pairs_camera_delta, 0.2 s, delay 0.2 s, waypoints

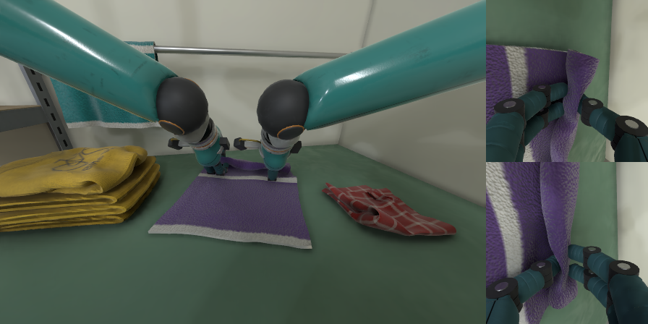R 75 6 436, 9 31 95, 7 -95 31, 2, tips 0 -12 146, 12 7 148, -12 7 148. L -58 -2 445, 11 31 94, 9 -95 31, 3, tips 0 12 146, 12 -6 147, -12 -8 147. Base. Head 0 24. Camera 1071, 0 -91 -41

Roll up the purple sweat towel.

R: position x=+0 y=+1 z=-2 rotation rx=-1.8 ry=+0.0 rz=+0.1 grip=-2 thumb thumb_x=+0 thumb_y=+14 thumb_z=-6 index index_x=+0 index_y=-10 index_z=-5 middle middle_x=+0 middle_y=-11 middle_z=-5 | L: position x=+0 y=+1 z=-1 rotation rx=-1.8 ry=-0.1 rz=+0.3 grip=-3 thumb thumb_x=+0 thumb_y=-13 thumb_z=-6 index index_x=+0 index_y=+9 index_z=-4 middle middle_x=+0 middle_y=+9 middle_z=-3 | base forward=+0 left=+0 turn_left=+0.0
